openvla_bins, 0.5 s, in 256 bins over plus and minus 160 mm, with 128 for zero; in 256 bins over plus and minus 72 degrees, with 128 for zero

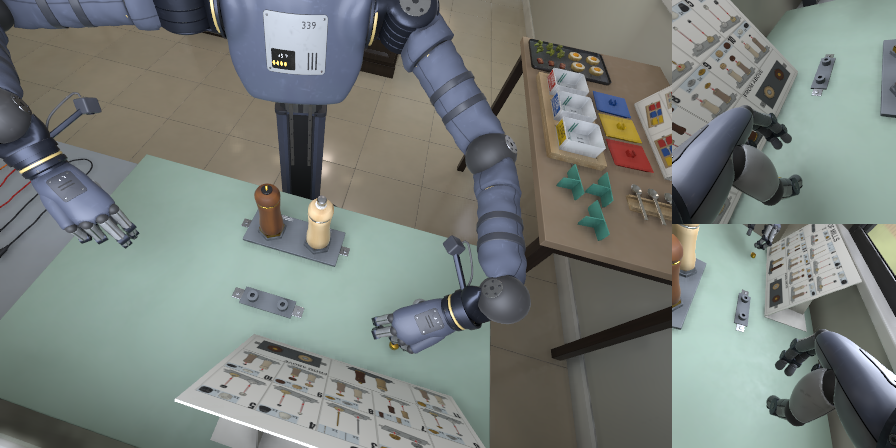R -389 9 578, -8 55 83, 77 56 -29, 34, tips 15 22 125, 24 71 125, 7 71 125, -10 41 66, -22 39 59. L 112 188 643, -21 29 93, 91 -30 30, 42, tips 15 -18 124, 24 -75 125, 6 -75 125, -10 -40 67, -22 -39 59. Base. Camera 711, 9 -55 -83

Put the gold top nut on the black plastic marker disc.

128 128 128 128 128 128 89 128 128 128 128 128 128 128 128 128 128 128 128 128 128 128 138 162 137 102 142 132 112 128 128 128 128 128 128 128 128 128 128 128 128 128 128 128 128 128 128
